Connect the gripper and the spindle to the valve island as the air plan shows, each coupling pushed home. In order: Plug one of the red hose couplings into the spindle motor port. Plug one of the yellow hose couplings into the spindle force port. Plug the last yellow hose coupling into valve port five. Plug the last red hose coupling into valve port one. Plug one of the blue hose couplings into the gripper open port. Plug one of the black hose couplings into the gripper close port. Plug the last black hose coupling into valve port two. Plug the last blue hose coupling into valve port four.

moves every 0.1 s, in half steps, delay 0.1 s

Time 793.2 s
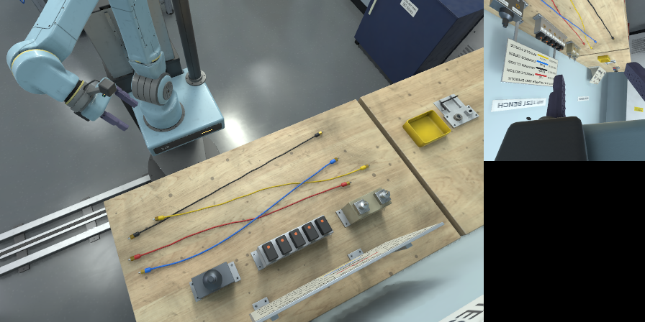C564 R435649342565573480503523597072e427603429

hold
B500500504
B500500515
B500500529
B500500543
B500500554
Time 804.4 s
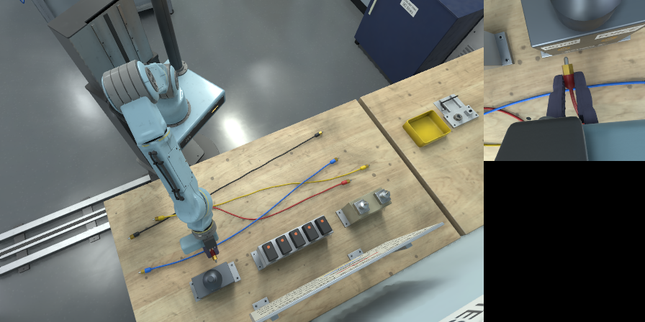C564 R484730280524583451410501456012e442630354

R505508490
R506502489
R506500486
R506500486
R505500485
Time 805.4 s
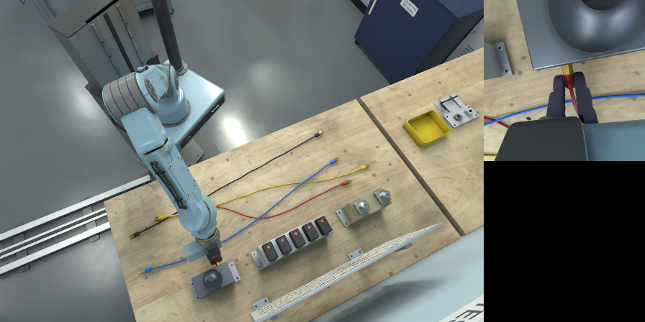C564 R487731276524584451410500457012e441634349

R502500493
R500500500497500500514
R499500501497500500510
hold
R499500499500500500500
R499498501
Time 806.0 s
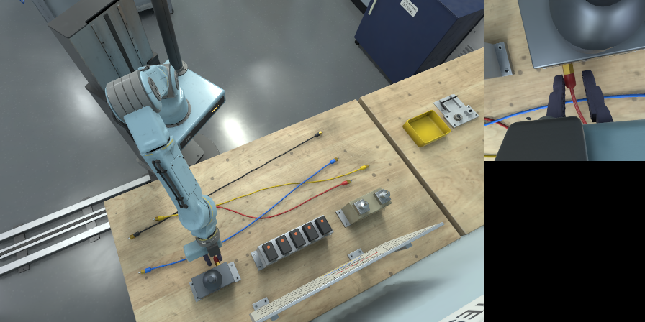C564 R487731276524583450410500457022e442633351

R497490506500502500500
R494478511500508500500
R486466521500520500500
R480460529500530500500
R472460534500536500500e527460556
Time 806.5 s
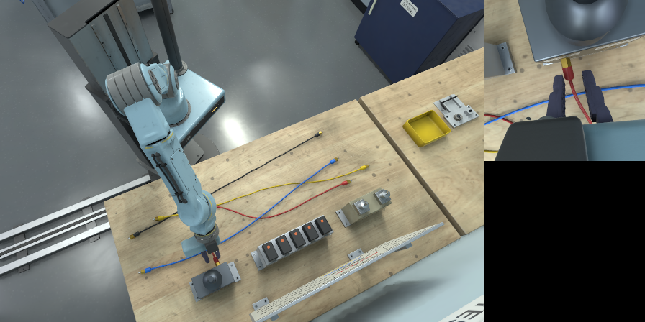C564 R485727278521583449407500463022e444629355

R462468532501538501500e522466550
R458480528501538501500
R461494525500538500500
R460502521500538500500
R458504520501540501500
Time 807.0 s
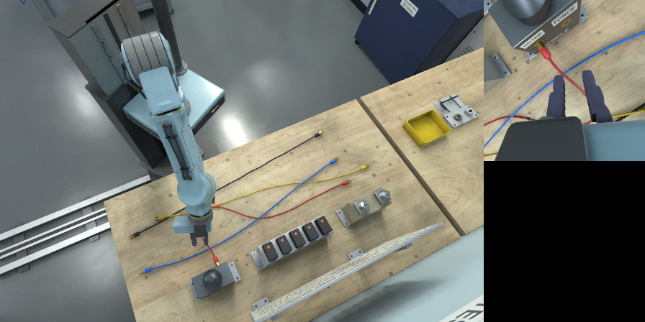C564 R475720287502583445400501498022e452621368

R458504520501540501500
R460504518500538500500
R458504520500538500500
R458504520500538500500
R460502521501538499500
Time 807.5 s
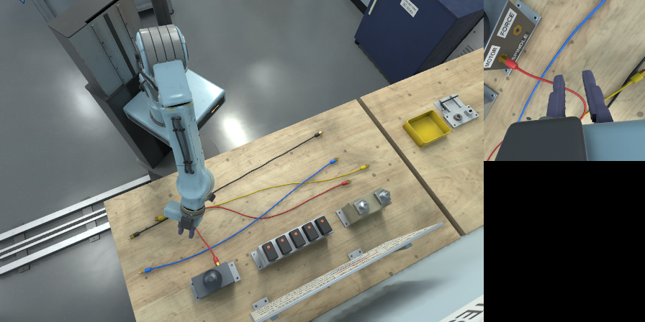C564 R463721292482584448406501534022e459620373

R460504521503538500500
R460504521501538501500
R462504521500538500500e499502499
R461504522500538500500
R458504522500538500500
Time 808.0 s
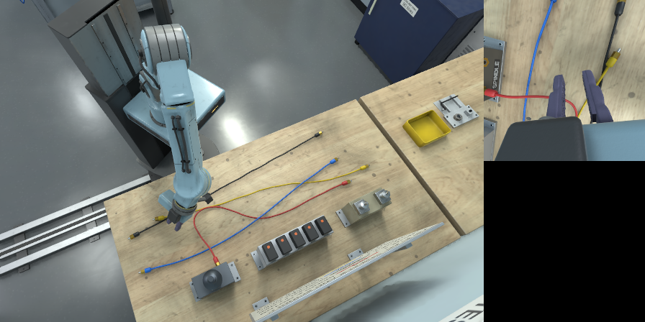C564 R453722298465584459425501566022e460620374

R461504522500538500500
R460504521500538500500
R462512521503538500500
R465522521503538500500
R471534516500538500500
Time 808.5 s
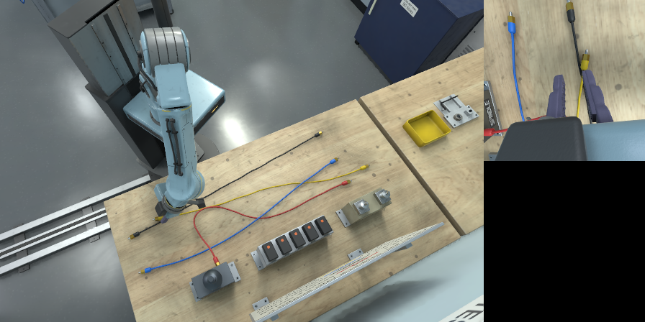C564 R442724304453584475453500588022e460621372

R478542512500538500500
R488538508500530500500
R494526505500522500500
R498514504500514500500
hold
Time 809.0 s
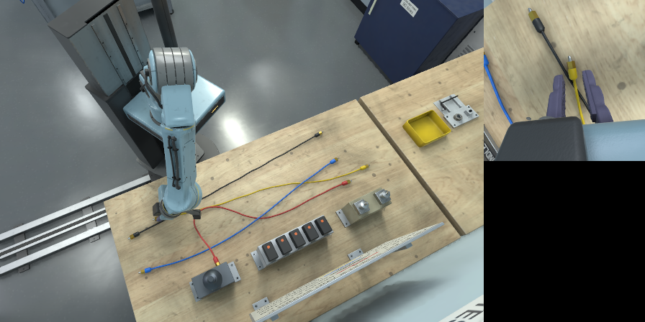C564 R437733308447584491484500599022e464628364

hold
hold
R499512499500496500500
R496526498500492500500
R494532497500492500500
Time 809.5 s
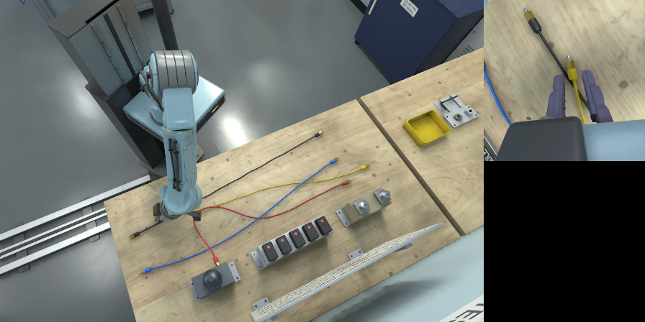C564 R437734308447584491484500599022e464628364

R496528498500494500500
R497520500
R499512501
R498506513
R496504522e494492505
